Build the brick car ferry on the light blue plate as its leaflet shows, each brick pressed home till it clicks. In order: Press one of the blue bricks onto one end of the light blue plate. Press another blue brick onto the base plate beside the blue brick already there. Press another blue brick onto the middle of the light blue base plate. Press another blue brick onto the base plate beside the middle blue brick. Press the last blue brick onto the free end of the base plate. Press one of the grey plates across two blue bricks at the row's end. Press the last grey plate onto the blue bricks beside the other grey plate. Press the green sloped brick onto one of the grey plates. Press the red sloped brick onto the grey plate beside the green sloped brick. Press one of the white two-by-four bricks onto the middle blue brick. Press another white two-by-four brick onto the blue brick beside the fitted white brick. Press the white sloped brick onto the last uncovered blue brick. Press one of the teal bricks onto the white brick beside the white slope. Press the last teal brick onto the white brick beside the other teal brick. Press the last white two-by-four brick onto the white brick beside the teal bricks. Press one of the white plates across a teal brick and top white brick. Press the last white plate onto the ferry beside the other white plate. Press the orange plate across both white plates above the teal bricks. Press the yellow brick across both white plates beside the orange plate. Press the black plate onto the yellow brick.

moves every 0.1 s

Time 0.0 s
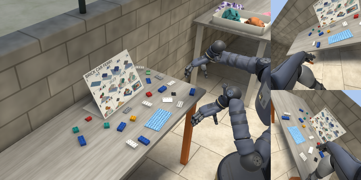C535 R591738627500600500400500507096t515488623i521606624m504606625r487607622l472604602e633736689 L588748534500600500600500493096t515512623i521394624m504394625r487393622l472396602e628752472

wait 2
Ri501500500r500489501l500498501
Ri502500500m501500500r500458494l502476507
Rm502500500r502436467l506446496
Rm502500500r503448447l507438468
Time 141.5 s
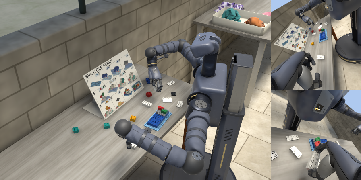C535 R534768638500600500533500406057t515511625i524583625m507583625r490543556l478541551e580732717 L493754502500600500491500400015t517474607i517432608m506456574r490460566l479461560e557729449

R500500444499471500500e435502470
R501500442499472500500e435499460
R501499441500473500500e436500451
R501501441500475500500e443501447
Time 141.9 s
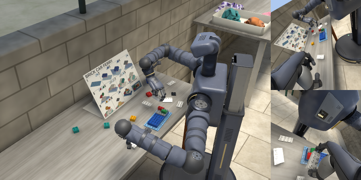C535 R534768612500600500570500428057t515511625i524583625m507583625r490543556l478541551e550732700 L493755502500600500491500400015t517474607i517432608m506456574r490460566l479461560e557728449

R500503443499478500500e452500445
R500506451499483500500e464502450
R502511463500488500500
R501514479499493501500
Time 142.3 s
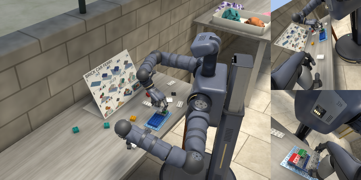C535 R534770594501600500584499446057t515511625i524583625m507583625r490543556l478541551e533734678 L493755501500600500491500400015t517474607i517432608m506456574r490460566l479461560e557728449

R500514492499497501500
R500509499
hold
hold
hold
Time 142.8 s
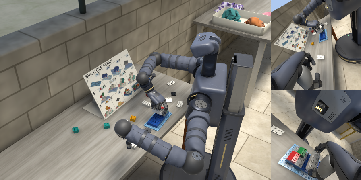C535 R534774592500600500586500448057t515511625i524583625m507583625r490543556l478541551e532736676 L493755502500600500491500400015t517474607i517432608m506456574r490460566l479461560e557728449

R501504501
R502509501501500501500
R502511500
R501510500
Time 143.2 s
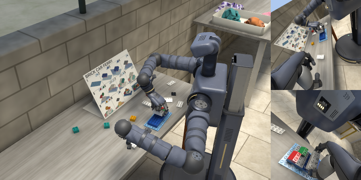C535 R534777592499600501585501448057t515511625i524583625m507583625r490543556l478541551e532738676 L493755502500600500491500400015t517474607i517432608m506456574r490460566l479461560e557728449

R501510500
R500510500
R500508501
R501505502
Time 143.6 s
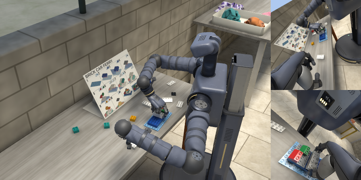C535 R534782592499600501585501448057t515511625i524583625m507583625r490543556l478541551e533740676 L493755502500600500491500400015t517474607i517432608m506456574r490460566l479461560e557728449

R501504501
R501504500t504539490m499479495
R500503500
hold
hold
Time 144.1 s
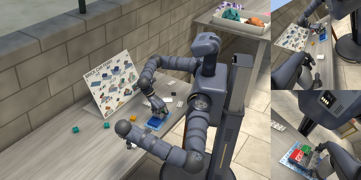C535 R534783592499600500586501448057t515511624i524583625m507583625r490543556l478541551e533741677 L493754502500600500491500400015t517474607i517432608m506456574r490460566l479461560e557728449

R500506500e500500500
R500509500e500501499
R500512500t504541489 L500500500
R500515501t503543489i498479497m499479495
